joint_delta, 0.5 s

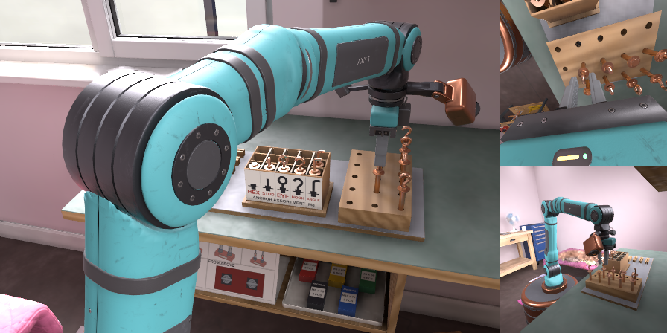R joints 25 13 89 0 78 71, 719 -303 139, 0 0 -100, 100 -9 0, 22. Base. Camera -89 -241 613, 82 21 -53, 21 -98 -6

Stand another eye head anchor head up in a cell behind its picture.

R500501512500486500500 B500500500
